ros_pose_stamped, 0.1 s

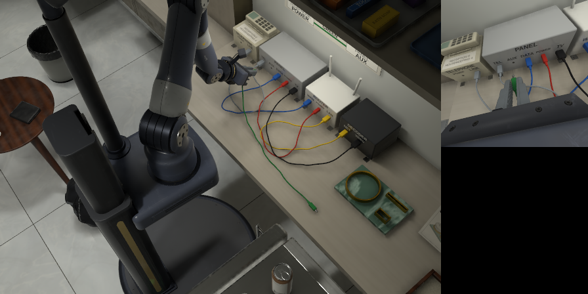R 476 192 98, 77 11 -63, 13 -99 -1, 11. Camera -165 -816 1418, 24 51 -83, 84 -54 -9
pose: {position: {x: 0.4762, y: 0.1916, z: 0.0978}, orientation: {x: -0.902, y: -0.059, z: -0.427, w: 0.031}}
gripper: {position: 0.0107}

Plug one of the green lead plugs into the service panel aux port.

pose: {position: {x: 0.5059, y: 0.1965, z: 0.0909}, orientation: {x: -0.903, y: -0.038, z: -0.427, w: 0.021}}
gripper: {position: 0.0000}
